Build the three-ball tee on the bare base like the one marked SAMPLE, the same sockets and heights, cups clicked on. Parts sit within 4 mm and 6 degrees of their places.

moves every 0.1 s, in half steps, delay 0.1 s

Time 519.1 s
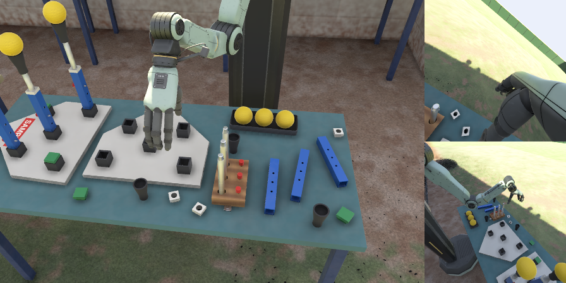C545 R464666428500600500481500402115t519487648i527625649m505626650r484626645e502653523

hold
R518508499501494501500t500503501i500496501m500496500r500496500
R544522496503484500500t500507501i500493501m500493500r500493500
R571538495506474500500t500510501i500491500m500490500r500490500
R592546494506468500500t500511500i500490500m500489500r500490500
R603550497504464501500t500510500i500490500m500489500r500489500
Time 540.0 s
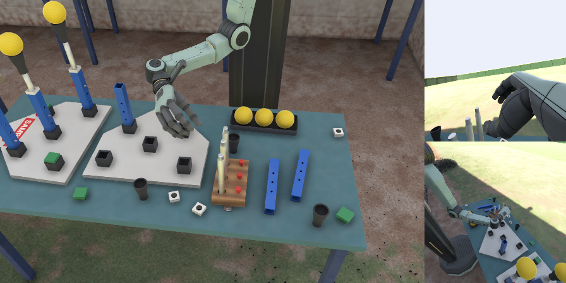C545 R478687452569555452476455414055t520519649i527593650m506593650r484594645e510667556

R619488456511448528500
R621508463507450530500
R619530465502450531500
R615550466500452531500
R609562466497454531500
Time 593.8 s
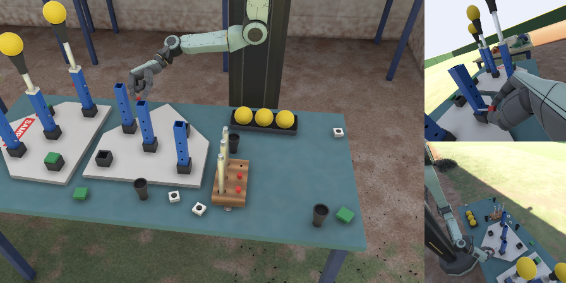C545 R414722534492556418400498509003t519540648i521572650m508554577r486551568e531671572

R482518479496510499500
R496506473500504500500
R500502486
hold
hold
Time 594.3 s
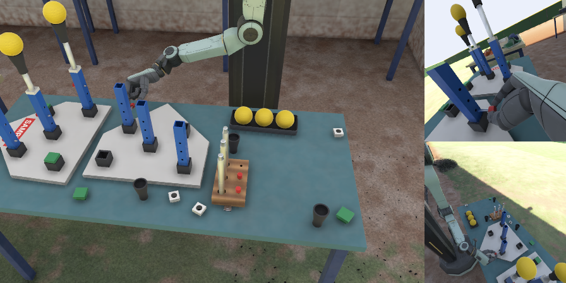C545 R408727531484551415402499518003t519540648i521571650m508554577r486551568e527671573

hold
hold
R501500499497500500500t503512497m500500499r500501499
R503500497494502500500
R501500496
R500500492
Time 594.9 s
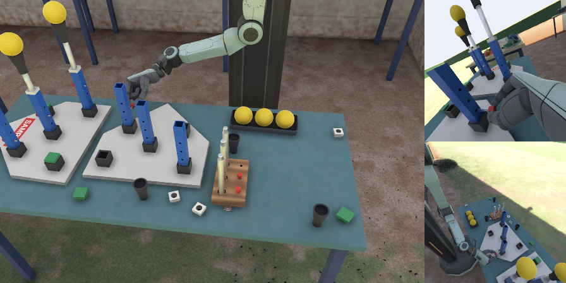C545 R408727531484549415402500519003t520540648i521571650m508554576r486552567e528671573

R499500490
R499500493
R499500493
R499500493
R499498493
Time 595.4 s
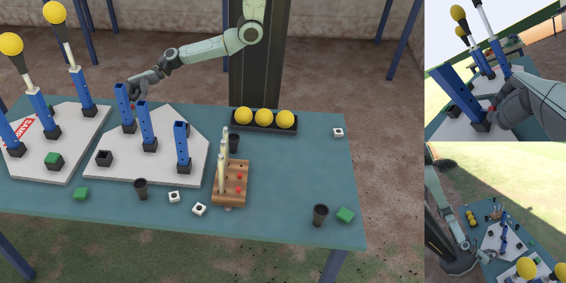C545 R408727529484549414402500519003t520540649i521571650m508554576r486552567e527671573

R499498490
R499500487
R499500487
R499500490
R499500490
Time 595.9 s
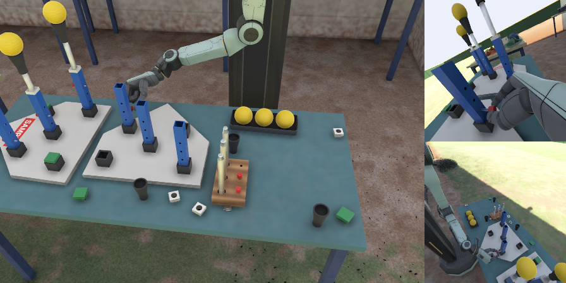C545 R408727526484549414402500519003t520540649i521571650m508554576r486552567e527671572

R497500489
R497500489
R499500490
R499498490
R499498487
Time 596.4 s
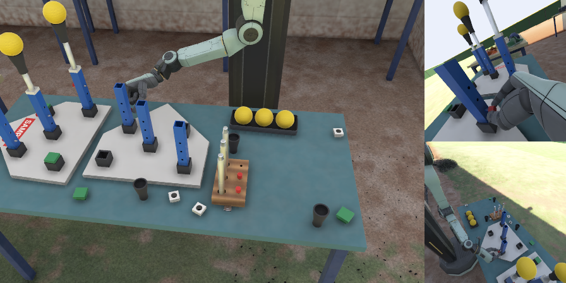C545 R407727523484549414402500519003t520540649i521571650m508554576r486552567e527671572

R499500487
hold
R500500497
hold
hold
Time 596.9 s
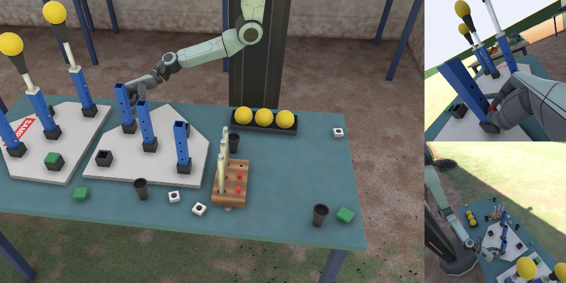C545 R407727520484549414402500519003t520540649i521571650m508554576r486552567e526670572

Rt501511497i501490497
Rt501505499i501495499
Rt500499500i501500500
Ri500501500
Rt500499500
Ri499501500
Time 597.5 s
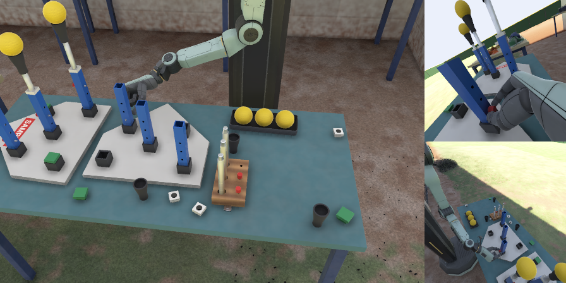C545 R407727520484549414402500519005t520538649i522573650m508554576r486552567e526670572

Rt500499500
Rt500494500i499505500m500500501r500499501
Ri499506500m500499506r500498506
Rm500499505r500497508
Rm500499509r500497508
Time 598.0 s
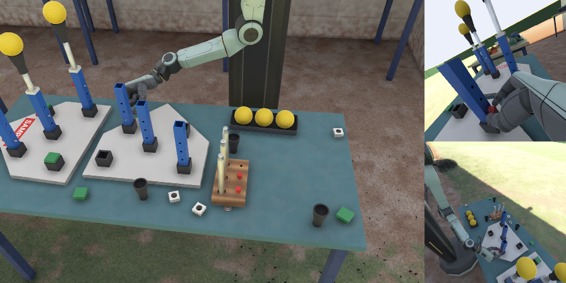C545 R407727520483549414402500519012t520534649i520577650m508553577r486551569e526670572

Rm500500505r500499506
Rm500501505r500500504
Rm500500503
Rm500500503r500500502
Rm499500503
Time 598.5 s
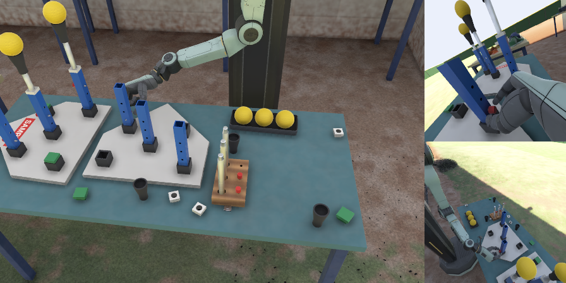C545 R407727520484549414402500519015t520532649i520580650m508552587r486548579e526670572

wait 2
R500500506m500500501
R501500513
R505500520
R510500521
R514500517
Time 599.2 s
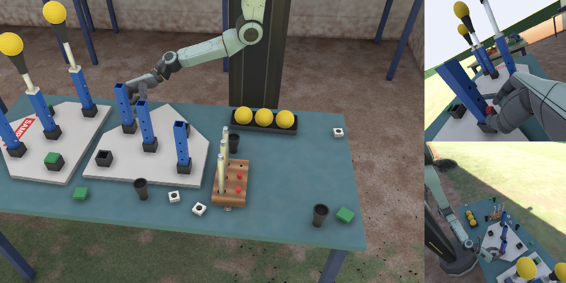C545 R408727523483549415402500519014t520532649i520580650m508552590r486548580e527671572

R523500509
R525500500
R521500496
R511500492
R504502487
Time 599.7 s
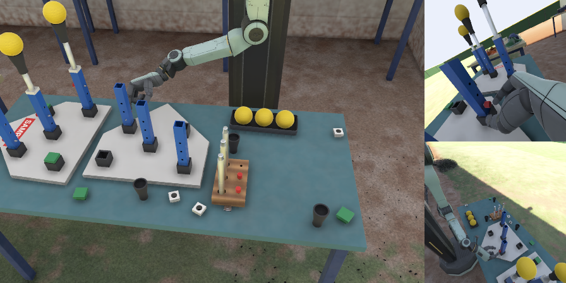C545 R413727525483549415402500519014t520532649i520580650m508552590r486548580e532671572

R499500487
R497500491
R499500496
hold
hold
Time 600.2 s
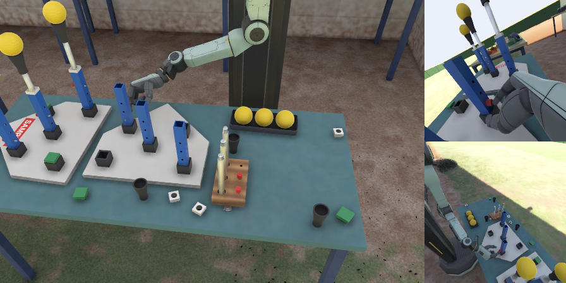C545 R413727523483549415402500519014t520532649i520580650m508552590r486548580e532671572

R504500524t500499500i500502500
R508496545t500497500i500504500
R521480533508494500500
R535462502516484499500i499502500
R546446472521478496500
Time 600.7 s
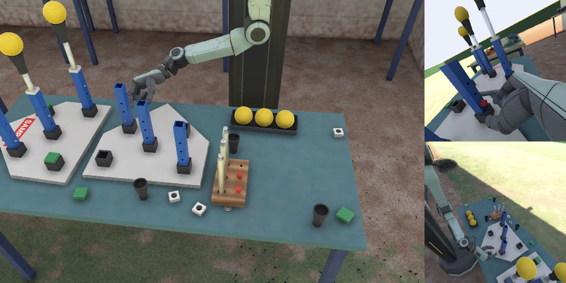C545 R416725529485551415401499517018t519530649i520583650m508552590r486548580e535671572

R550436454527476496500
R556430443531474495500
R560424436534472495500
R562424429534472495500
R565426423534470495500
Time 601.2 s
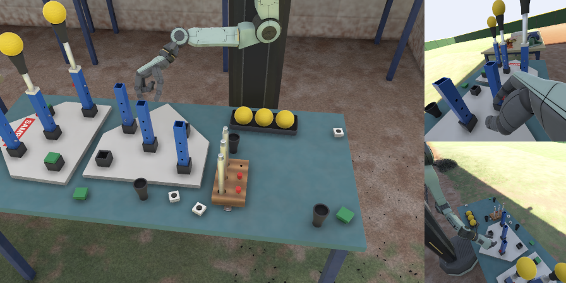C545 R431709517505572431400502495019t519529649i520584650m508552590r486548580e543670574

R565432423533470496500
R562438426531472498500
R562446426530474499500
R562452423527474502500
R562458420527474502500
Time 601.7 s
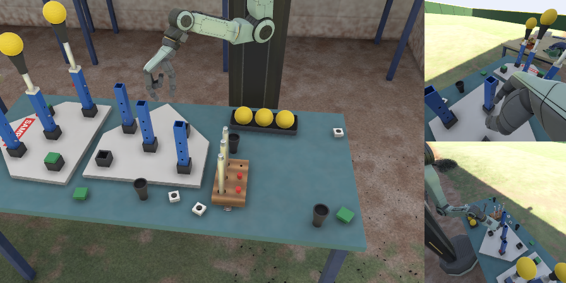C545 R449692498520590460404509473019t519529649i520584650m508552590r486548580e534671574

R563464422525476503500
R565470423524478505500
R566474424523480506500
R569478424521482507500
R573482426521482510500
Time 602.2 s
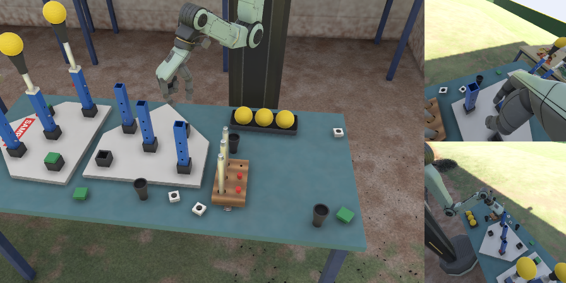C545 R466683479520597488411513457019t519529649i520584650m508552590r486548580e523670561

R579488426520482512500
R583496425520482512500
R587502423520484514500
R591508422518484519500
R596516423518484519500
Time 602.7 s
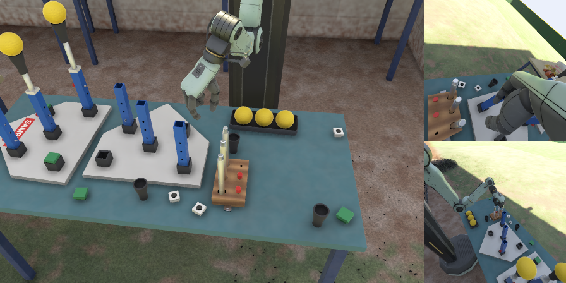C545 R487680459508599510417512446019t519529649i520584650m508552590r486548580e524666543

R598530426518486521500
R593546435517488523500
R573570451517488523500
R551590470515490521500
R531600481513492519500
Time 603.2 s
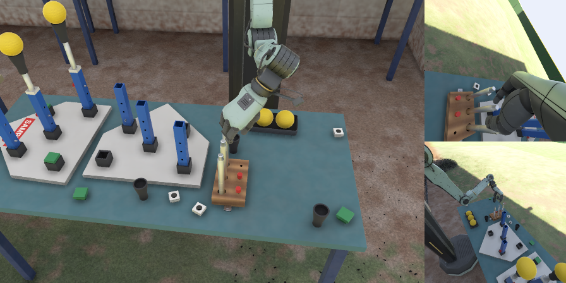C545 R511691441485595528422506437019t519529649i520584650m508552590r486548580e535661529

R517602489510494516500
R509598494508494514500
R503592500507494513500
R496578504
R491558508500500503500
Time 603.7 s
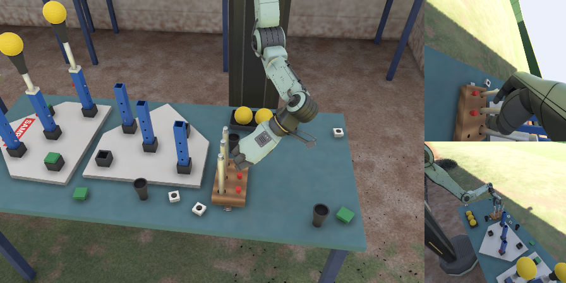C545 R516717439467587537426501433019t519529649i520584650m508552590r486548580e540659525

R491534508
R496514504499500499500
hold
hold
hold
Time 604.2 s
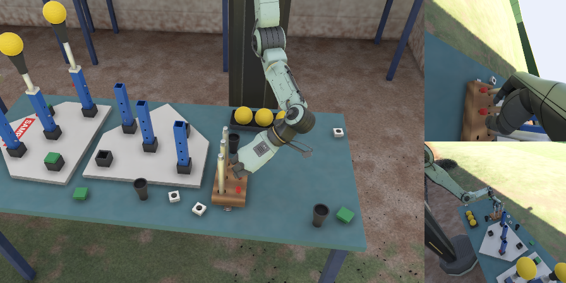C545 R515726440466586537426500433019t519529649i520584650m508552590r486548580e540659525

R497514503
R494528506
R493532507
R494530506
R496524504
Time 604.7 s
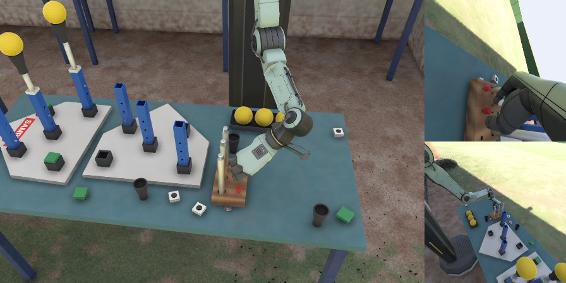C545 R514731441466586537426500433019t519529649i520584650m508552590r486548580e539659525

R497516503
R497508503
hold
hold
hold
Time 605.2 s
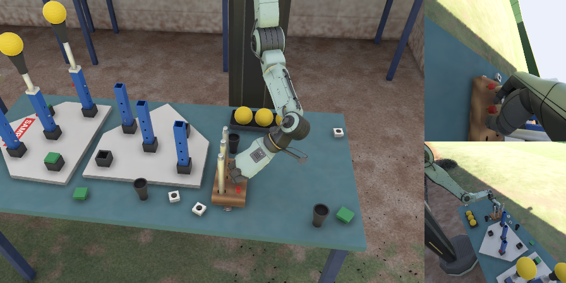C545 R513734442466587537426500433019t519529649i520584650m508552590r486548580e539659525

Rt500504500i501495500
Rt500506500i501494500
Ri501493500
Rt500505500i500494500
Rt500504500i500494500
Rt500504500i501494500
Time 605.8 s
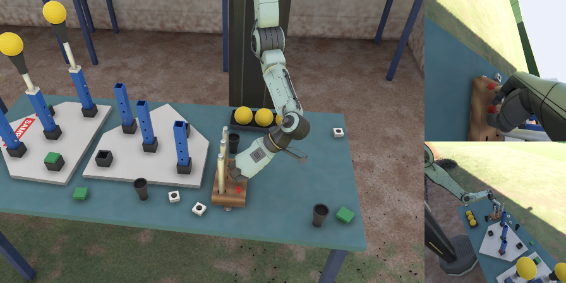C545 R513734442466587537426500433009t520535649i521576650m508552590r486548580e539659525

Rt500504500i501494500
Rt500500499i500497500
Rt500505498i500494498m500500499r500500499
Rt501510497i502490496m500500496r500500496
Rt501514496i502488495
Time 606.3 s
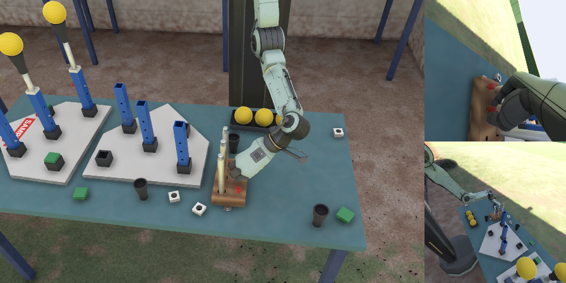C545 R513734442466587537426500433005t520537648i521571651m508552590r486548580e539659525

Rm500500496r500500496
Rm500500496r500500497
Rm500500496r500500497
Rt502512497m500500496r500501497
Rm500500496r500501497
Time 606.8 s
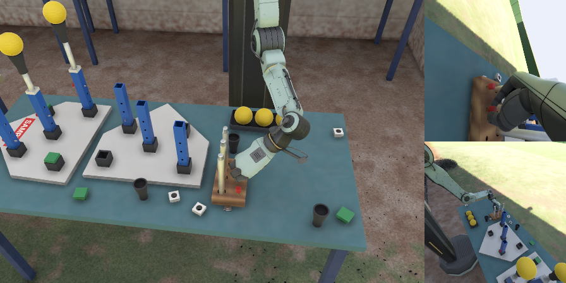C545 R513735442466587537426500433003t519539648i521570650m508553583r486548574e539659525

hold
R500486500m500500497r500501497
R500462500m500500497r500501497
R503442500
R504432499500498497500m500501498r500501498
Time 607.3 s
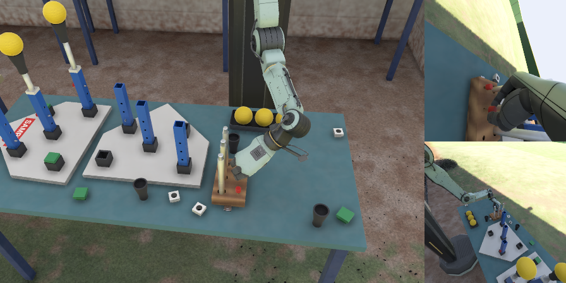C545 R513731441466587537426500433003t519539648i521570650m508553578r486550569e539659526

R507422499499498493500
R507404499497500489500
R500392503496500487500
R487388510496500484500
R473390518495500483500
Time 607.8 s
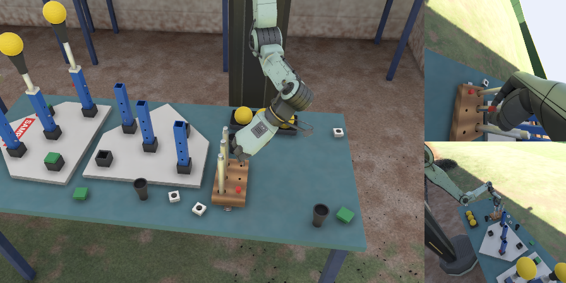C545 R514707441473590534427503432004t519539648i521570650m508554576r486551567e537661530

R454390522492502480500
R436396526490506479500
R416408526488510479500
R401424527483512480500t503512497i502489497r500501500
R392442530480516480500
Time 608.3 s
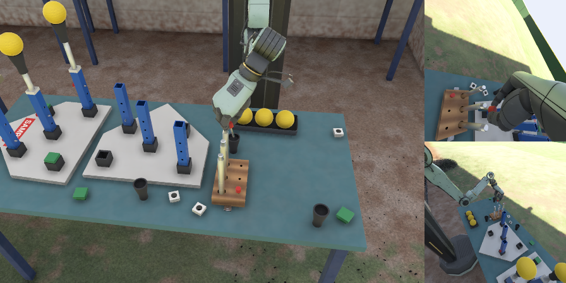C545 R501678447492597524426510434004t519539648i521570650m508554576r486551567e529662531

R389456533478520477500
R392466538476526476500
R399474545475530477500
R409480555473532476500
R417484567473534473500
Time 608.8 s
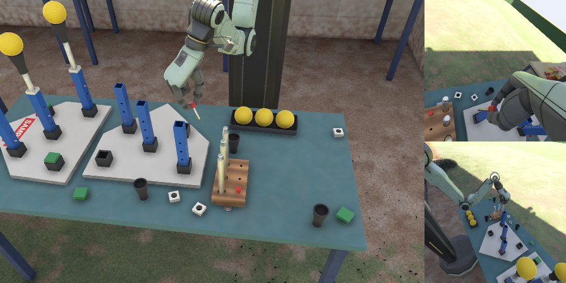C545 R473666456516599501416515447003t520540648i522571650m508554576r486552567e514662535

R428492578473538473500
R437498587475540474500
R442510595475542477500
R448528601473542481500
R455550600473540487500
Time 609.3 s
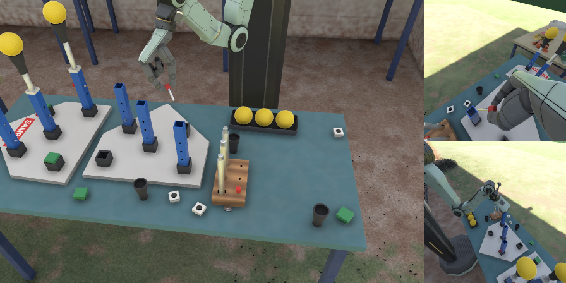C545 R454665477534588466407527475003t520540648i522571650m508554576r486552567e509666551

R462568590473536493500
R465584579473532498500
R469594569473528504500
R472598560474524508500
R475602552474522511500
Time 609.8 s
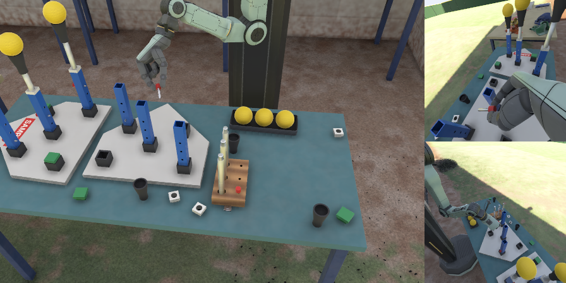C545 R443683499524572435405530497003t520540648i522571650m508554576r486552567e531671572

R475604544476522512500
R476606535474522514500
R477600525477520514500
R480584508481518513500
R486560491489514508500
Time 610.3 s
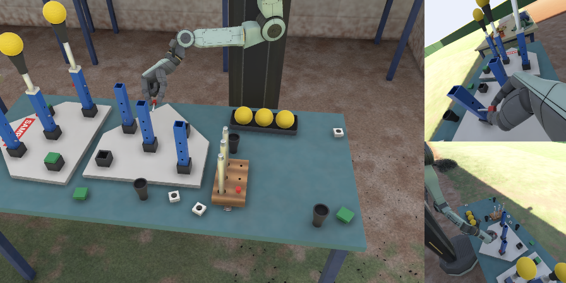C545 R435709510503554416403521510003t520540648i522571650m508554576r486552567e547669576

R490532473497508506500
R495510466
R499502479
hold
R501500499500500500500
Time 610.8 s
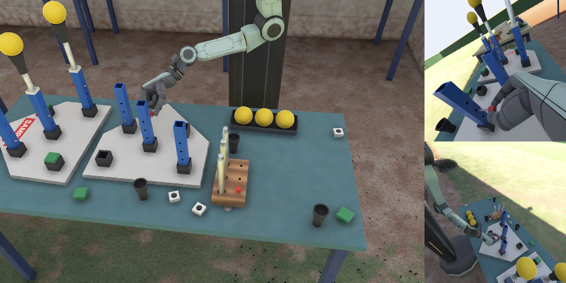C545 R432717505495550413403517515003t520540648i522571650m508554576r486552567e546669577

hold
hold
R500502497
R499502496499502501500
R499500493
R500500492
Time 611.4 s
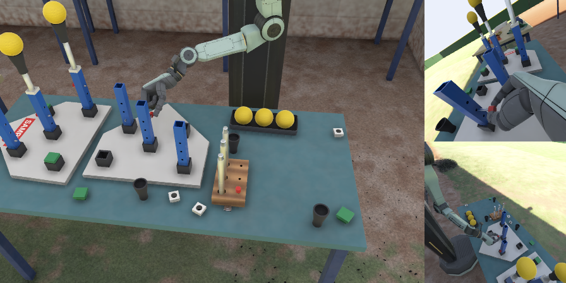C545 R432717504494549413403517516003t520540648i522571650m508554576r486552567e546669577

R500500492
R499500493
R499500493
R499498493
R499498490
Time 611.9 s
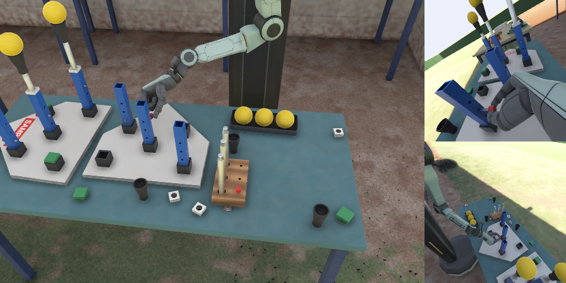C545 R432717502494549413403517516003t520540648i522571650m508554576r486552567e545670577

R497500489t503512497i501488496
R499500490
R499500490
R500500489
R499500487
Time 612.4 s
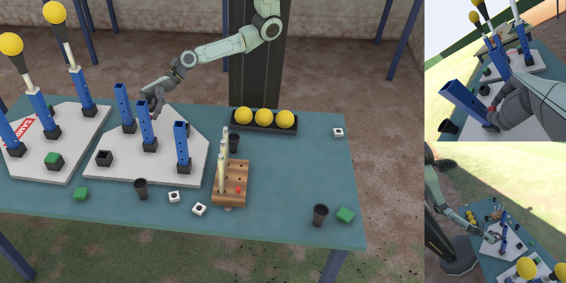C545 R431717499494549413403517516003t520540648i521571650m508554576r486552567e544670577

R497500489
R499500490
R499500490
R497500489
R497500489
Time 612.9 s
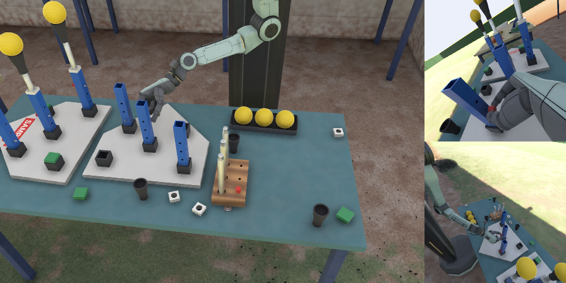C545 R431717496494549413403517516003t521539648i521571650m508554576r486552567e542670577

R499500490
hold
hold
hold
Rt501508498i501492498
Rt500502500i500498500
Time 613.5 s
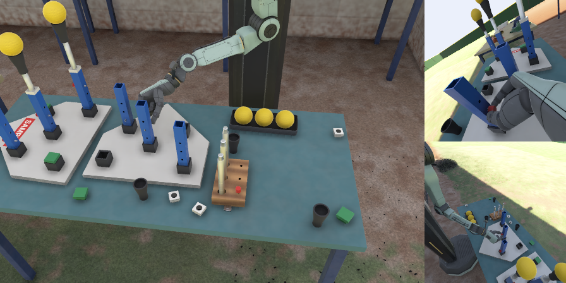C545 R431717494494549413403517516003t520539648i521571650m508554576r486552567e541670577

Rt500499500i500501500
hold
Rt500499499i500501499
hold
Rt500496500i499504500
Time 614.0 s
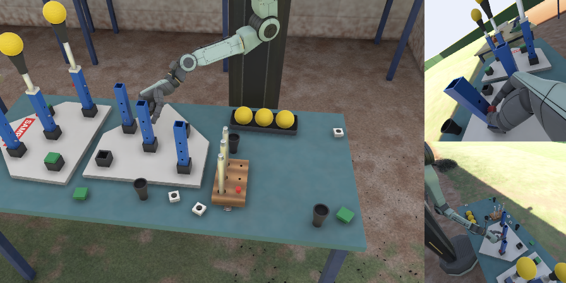C545 R431717494494549413403517516006t520537648i521573650m508554576r486552567e541670577

Rt500493500i499508500m500498504r500498504
Rt500494500i499507500m500497505r500497507
Rt500498500m500499508r500497508
Rr500499507
Rm500500504r500500505
